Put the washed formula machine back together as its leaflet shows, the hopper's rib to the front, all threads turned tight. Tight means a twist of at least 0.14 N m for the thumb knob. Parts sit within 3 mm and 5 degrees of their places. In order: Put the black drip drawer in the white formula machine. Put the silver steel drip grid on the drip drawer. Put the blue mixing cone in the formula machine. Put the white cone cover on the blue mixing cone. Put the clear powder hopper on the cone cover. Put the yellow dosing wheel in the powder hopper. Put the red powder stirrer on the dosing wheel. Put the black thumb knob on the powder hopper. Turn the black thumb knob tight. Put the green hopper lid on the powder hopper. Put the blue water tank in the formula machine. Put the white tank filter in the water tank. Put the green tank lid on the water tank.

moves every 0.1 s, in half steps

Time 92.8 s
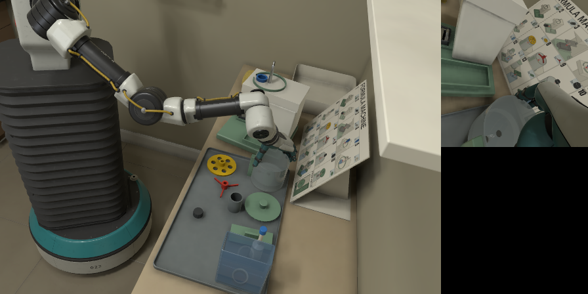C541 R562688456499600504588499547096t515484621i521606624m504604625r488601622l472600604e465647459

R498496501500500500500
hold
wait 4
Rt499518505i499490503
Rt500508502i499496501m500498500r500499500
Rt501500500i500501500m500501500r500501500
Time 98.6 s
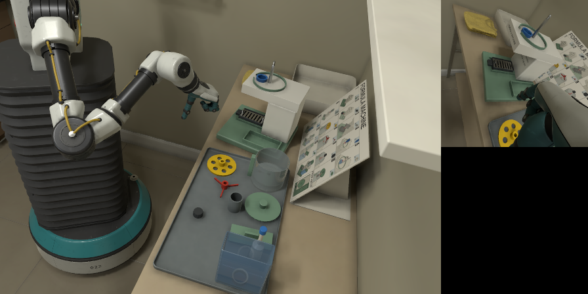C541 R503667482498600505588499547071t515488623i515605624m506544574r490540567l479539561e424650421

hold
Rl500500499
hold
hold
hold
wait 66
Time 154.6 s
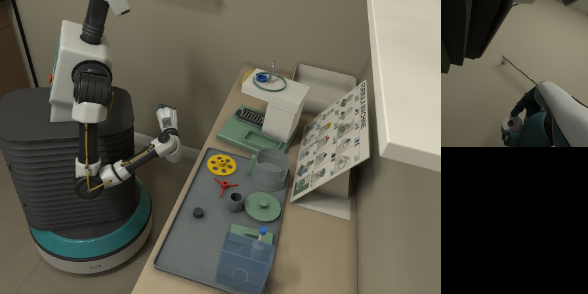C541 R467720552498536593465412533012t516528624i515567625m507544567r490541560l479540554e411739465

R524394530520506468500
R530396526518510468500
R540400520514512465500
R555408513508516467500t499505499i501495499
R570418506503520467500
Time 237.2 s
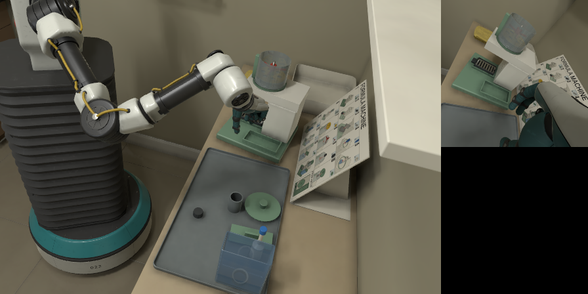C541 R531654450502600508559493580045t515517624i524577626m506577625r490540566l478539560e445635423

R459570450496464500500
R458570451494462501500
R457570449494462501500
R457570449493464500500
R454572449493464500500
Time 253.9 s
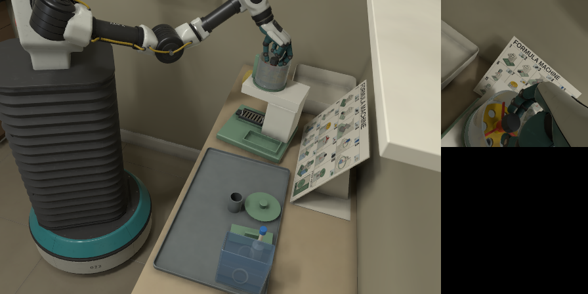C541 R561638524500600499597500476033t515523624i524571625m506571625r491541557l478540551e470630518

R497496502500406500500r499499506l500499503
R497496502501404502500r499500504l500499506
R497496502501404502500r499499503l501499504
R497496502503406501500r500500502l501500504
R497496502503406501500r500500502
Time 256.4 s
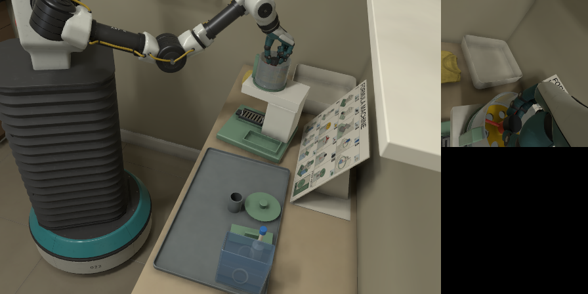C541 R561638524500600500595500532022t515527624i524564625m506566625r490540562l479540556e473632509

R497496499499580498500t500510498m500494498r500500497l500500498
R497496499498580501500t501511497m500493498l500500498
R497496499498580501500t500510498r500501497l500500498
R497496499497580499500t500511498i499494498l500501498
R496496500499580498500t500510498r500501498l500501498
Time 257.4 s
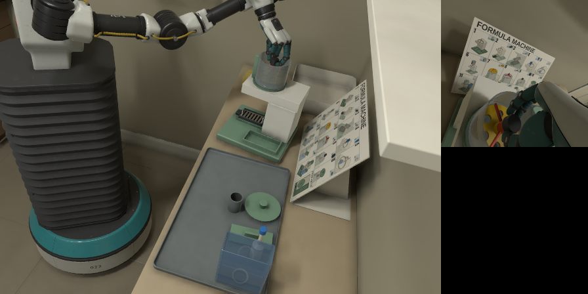C541 R562638524500600500573500431026t515525624i525566626m507567625r490541558l478540552e472620522

R496496500500418500500t500495500i500507500m500505500r500500502l500500502
R497496502500408500500t500498500i499506500
R497498502500406500500i499503500m499501500r499501504l501499505
R497498502500404500500r500500504
R498496501500404500500i500499500r500500504l501499504
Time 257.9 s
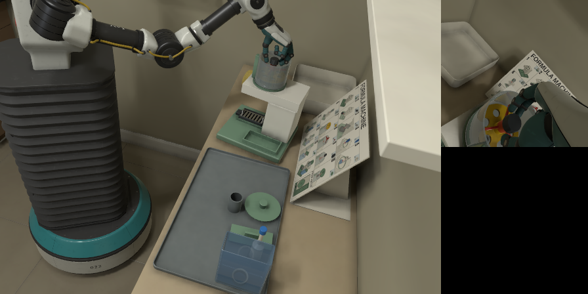C541 R561638524500600499600500505035t515522624i524572625m506571625r490541562l479539557e471632514

R498494501500406500500l500500502
R497496502501406502500r500500502l500500502
R497496502501406502500r500500502l500500501
R496496500503412501500t500505500i500495500m500495500
R496494500503428501500
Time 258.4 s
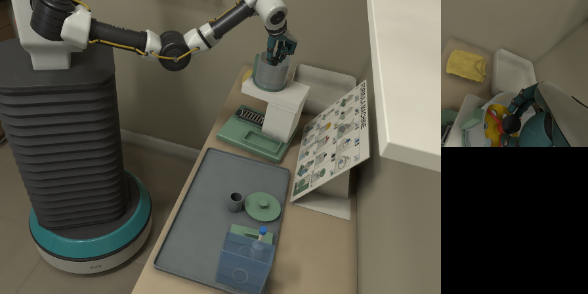C541 R561638524500600499562501578032t515523624i524570626m506570625r490541566l479539560e478625501

R497496502503438501500t500505500i500494500m500495500
R497494502501448502500t500505500i500494500m500495500
Rt499500500i500494500m500495500
R494496501500504500500t499502499i500498499m500499499
R496496500501536497500t500510498i499496499m500497498r500500499l500500499
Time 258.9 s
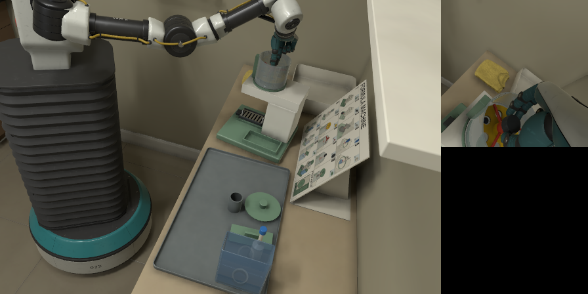C541 R561638524500600499534501594025t515525625i524564626m506565626r490541566l479539560e481613499

R496496500500560500500t501517496i499494498m500494497r500500497l500500497
R497496502500572500500t502519495i498492498m500492497l501500497
R497496502500578500500i498491497r500500497
R498496504499580498500t503518495i498490497m500490497r500500497l501501497
R498496504499580498500
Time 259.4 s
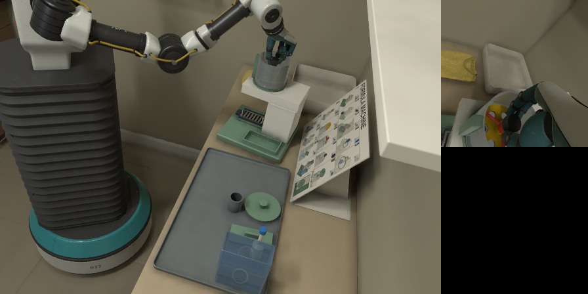C541 R561638524500600500583500555022t514528624i524564626m506565625r490541562l479539556e475630505

R497496502499580498500r500500497l500500498
R497496502498580501500r500500497l500500498
R497496502498580501500
R497496502498580501500r499501498l500501498
R497496502497580499500
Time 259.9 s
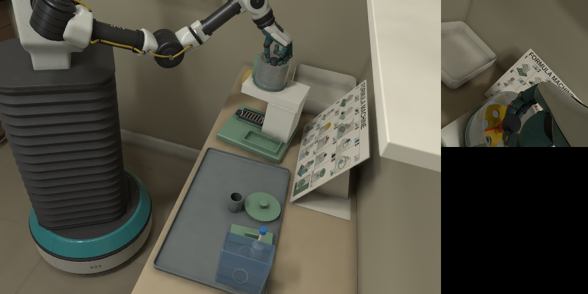C541 R561638524500600500599500485022t515528624i524564626m506565626r490541558l479540553e470631516

R497496502497580499500
R497496502498580501500t503518495r500501498l500501499
R497496502500578500500t503515496i499491498m499492497r500501499
R497494502500552500500t501507499i499496499m500496499
R497494502498516501500t500499500i500501500m500501500r500499501l500499501
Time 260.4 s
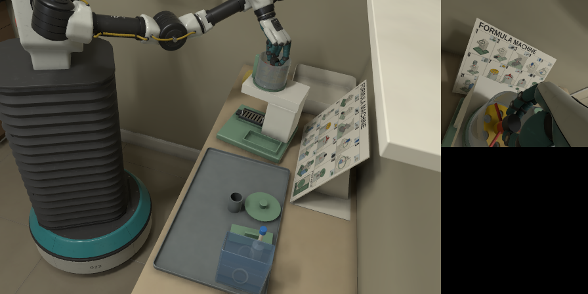C541 R561638524500600500570500428022t515527625i524564626m506565626r490542556l478541551e472619522

R497496502500472500500t500497500i500503500m501503500
R497496502500436500500t500496500i500505500m500505500
R496498500500416500500t500494499i500507499m500506499r500500503l500500502
R496496500500408500500t500497499i500505499r500499504
R497498499500406500500t500499500i500502500m500502500l501499505
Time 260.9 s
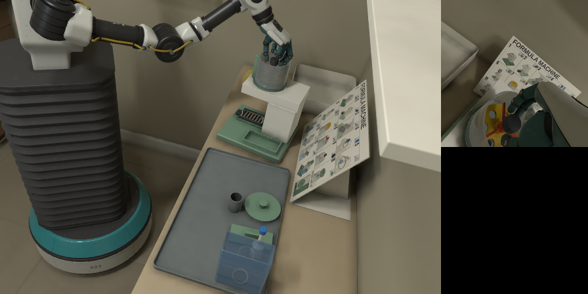C541 R561638524500600500597500475035t515521624i524571625m506572625r490541560l478540553e470630518

R498496501500406500500l501500503
R497496502500406500500m500499500r500500502l500500503
R497496502500406500500r500500502l500500502
R496496500501406502500t500501500r500500502
R496496500501406502500r500500502
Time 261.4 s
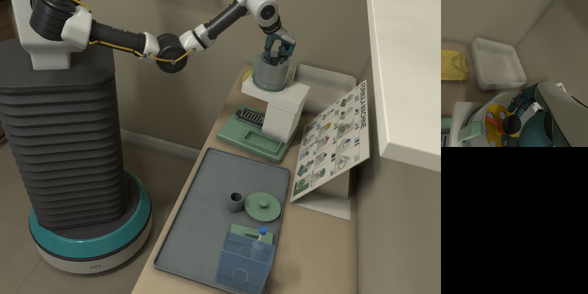C541 R561638524500600499582501557035t515522625i524571626m506572625r490540563l478540558e475630505

R496496500503414501500r500500502l500500501
R497496499503430501500r500500502
R497496499501440502500
R497496502500450500500l501499501
R496496500500474500500
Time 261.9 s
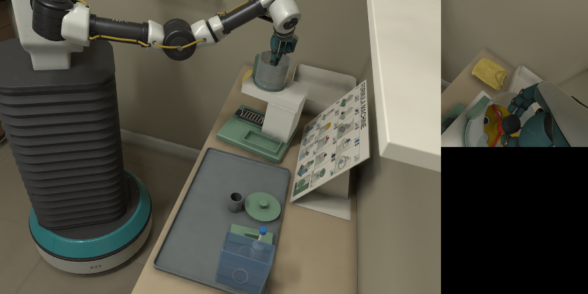C541 R561638524500600499533501594034t515522625i524571626m506572625r490540566l478539559e481613498

R494496501500492500500
hold
hold
R497496502500504500500t500506500i500494500m500495500
R498496501500506500500
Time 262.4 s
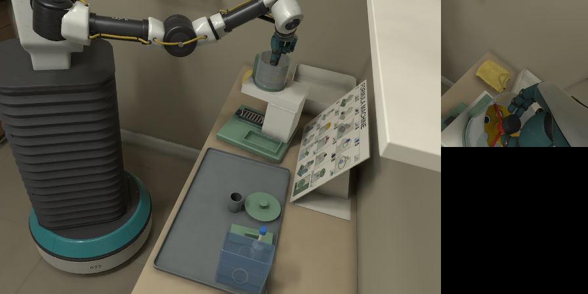C541 R561638524500600499530501595032t515523625i524570626m506570625r490540566l479539560e481612498

R496496500500506500500t500505500i500494500m500495500
R496496500500512500500t500500499i500493500m500495500
R497498502500532500500i500498500m500495500
R497498502500556500500t501506499i499497499m500498499
R496498500499570498500t502515497i498495498m500497498r500501498l500500498
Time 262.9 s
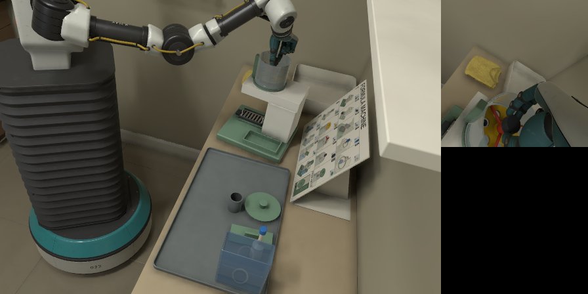C541 R561638524500600500552500585025t514525624i524564626m506565626r490540566l479539560e479621500

R496498500499578498500t503520495i498492497m500494497r500500497
R497496502500580500500i499491497m500492497r500500497l501500497
R499496503500580500500i499490497r500500497l501501497
R499496503500580500500r500500497
R498496504497580499500r500500497l500500498
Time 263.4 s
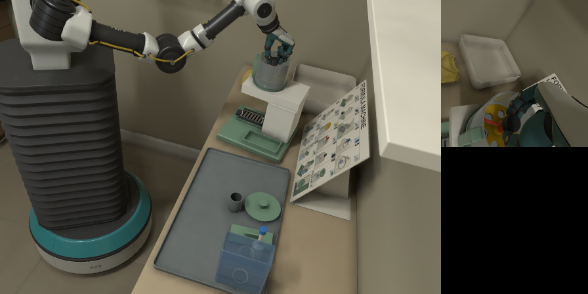C541 R561638524500600500595500530022t515528624i525564626m507565625r490540561l479540556e473632509

R499496503497580499500r500500497l500500498
R498496501498580501500
R498496501500580500500r500501497l500501498
R498496501497578499500
R498496501497580499500
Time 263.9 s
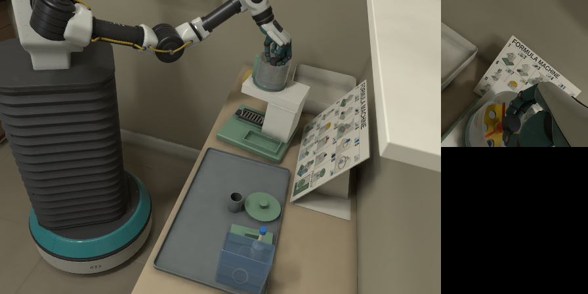C541 R561638524500600500591500459022t515528624i525564625m507565625r490541557l479540553e470628519

R498496501499580498500t502516496i498492498m499493497r500501499l500501499
R498496501499554498500t501507499i499496499m500497499
Rt500499500i500501500m500501500r500500501l500500501
R497496502500476500500t500498500i500503500m500503500r500499501l500499501
R497496502501440502500t501496500i500505500m500505500
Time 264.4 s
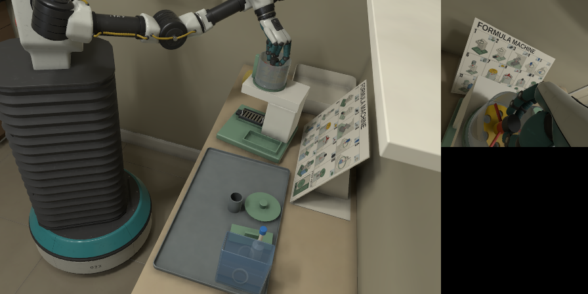C541 R562638524500600499574499433026t514525625i525566626m506567625r491541558l478541553e471621522

R496498500501418502500t501496500i500506500m500505500r500500502l501499502
R496496500500410500500t501497500r500500502l501498503
R496496500500406500500t500499500i499502500r499501504l501498503
R497496502500404500500r499500504l500499503
R497496502500404500500r500500504
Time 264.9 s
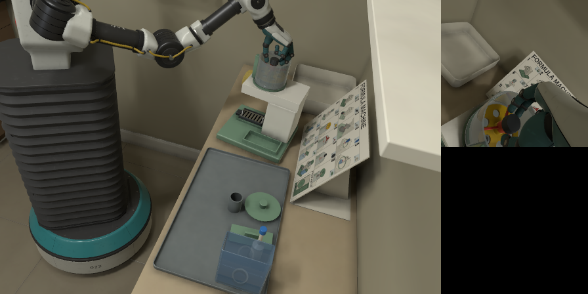C541 R561638524500600499600500507035t515522625i524571626m506572625r490541562l479538556e471632513

R497496502500406500500r500500502l500500502
R498496501503406501500r500500502
R498496501503404501500r500500502l500500501
R496496500501414502500t500506500i500494500m500495500l500501502
R496494500501428502500
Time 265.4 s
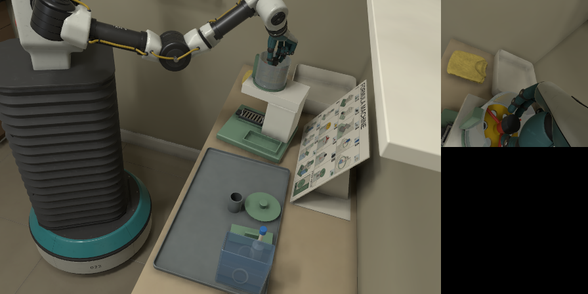C541 R561638524500600499561501579032t515523625i524570626m506571625r490541565l478538559e478624501

R496496500501438502500t500505500i500494500m500495500
R497496502502450499500t500500499i500494500m500495500
R496496500502476499500t499500500i500499500m500495500
R496496500500506500500t499503499i500498499m500499499
R496496500500538500500t500511498i499496498m500498498r500500499l501500499
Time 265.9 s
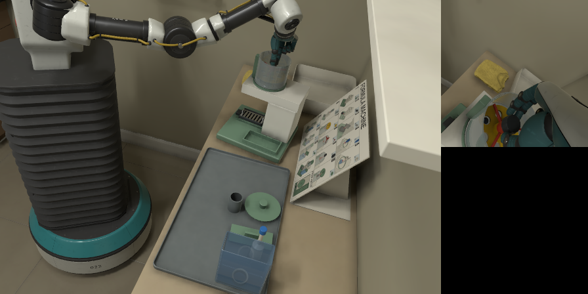C541 R561638524500600499534501594026t516525625i524565626m507565626r490541566l478539560e481614498

R496496500500562500500t501515496i499493498m500495497r500500497l501500497
R497496502500574500500t502515496i499493498
R497496502499578498500t502515496i499492498m499492497r500500497l501500497
R497496502499580498500t503516496i499491497m499491497r500500497l501500497
R498496501500580500500t503517496
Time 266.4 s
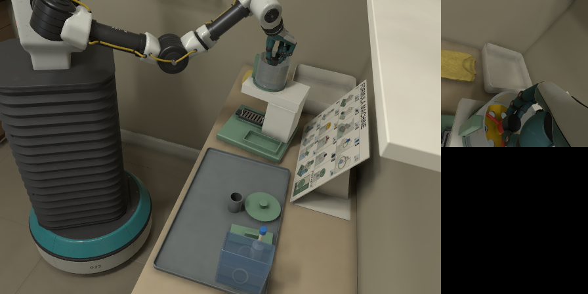C541 R561638524500600500584500554022t514528624i524564625m506566625r490541562l479539556e475631505

R498496501500580500500i498490497r500500497l500500498
R498496501497580499500t503517495l500500498
R497496502497580499500r500501497l500500498
R497496502498582501500t503514496i498492498m500493498l500501498
R498496501500582500500t503516495i498491497m500492497
